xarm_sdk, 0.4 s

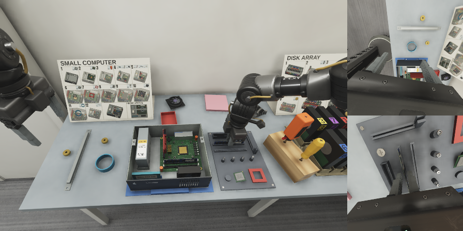R 545 -273 29, 0 0 -100, -100 1 0, 16. L 431 311 306, 0 0 -100, 97 -23 0, 87. Base. Head -3 47. Camera 130 -4 652, 68 -4 -73, -5 -100 0
right.set_servo_cartesian([545.1, -273.0, 28.8, 179.8, -0.1, -90.3])
right.set_gripper_position(127)
left.set_servo_cartesian([430.6, 310.6, 306.4, 180.0, 0.0, 76.7])
left.set_gripper_position(675)
base.move(0.0, 0.0, 0.0)
head.move(-2.9, 47.0)

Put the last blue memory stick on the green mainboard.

right.set_servo_cartesian([545.1, -272.8, 29.0, 179.9, 0.0, -90.3])
right.set_gripper_position(3)
left.set_servo_cartesian([430.3, 310.9, 306.4, 180.0, 0.0, 76.7])
head.move(-2.8, 47.0)
